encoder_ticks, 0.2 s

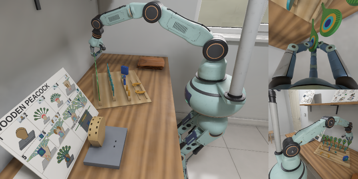R joints 13 52 49 -11 51 -29, 717 -211 177, 30 -24 -92, 90 40 19, 0, tips 0 -11 146, 5 4 145, -5 4 146. Torso joints 283. Base. Camera 315 909 595, 8 -85 -52, -99 -10 2
2196,2645,2610,1928,2627,1716,0,0,-11,146,5,4,145,-5,4,146,283,0,0,2048

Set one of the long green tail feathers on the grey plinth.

2198,2623,2611,1933,2646,1708,33,0,15,128,-25,-14,117,26,-15,116,283,0,0,2048
